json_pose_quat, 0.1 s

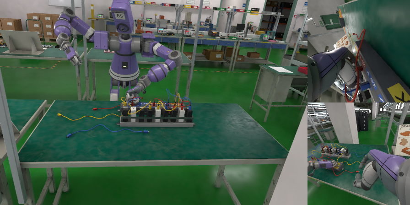R 406 -291 267, -5 63 -77, 100 3 -3, 9, tips 17 30 107, 18 64 108, 6 44 74, -10 40 66. L 581 52 55, 88 6 -47, -4 100 5, 2, tips 18 -34 107, 19 -57 109, 7 -45 64, -10 -43 56. Base. Camera 1967 -14 692, -90 14 -40, 12 99 7
{"right": {"position": [0.406, -0.291, 0.267], "rotation": [0.252, -0.659, -0.673, -0.223], "gripper": 0.009, "thumb": [0.017, 0.030, 0.107], "index": [0.018, 0.064, 0.108], "middle": [0.006, 0.044, 0.074], "ring": [-0.010, 0.040, 0.066]}, "left": {"position": [0.581, 0.052, 0.055], "rotation": [0.516, -0.005, 0.856, 0.033], "gripper": 0.002, "thumb": [0.018, -0.034, 0.107], "index": [0.019, -0.057, 0.109], "middle": [0.007, -0.045, 0.064], "ring": [-0.010, -0.043, 0.056]}, "base": [0.000, 0.000, 0.000]}

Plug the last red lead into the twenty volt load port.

{"right": {"thumb": [0.018, 0.030, 0.107], "middle": [0.006, 0.043, 0.073]}, "left": {"position": [0.580, 0.053, 0.056], "gripper": 0.000, "thumb": [0.018, -0.037, 0.106], "index": [0.019, -0.053, 0.107], "middle": [0.007, -0.044, 0.067], "ring": [-0.010, -0.042, 0.059]}}
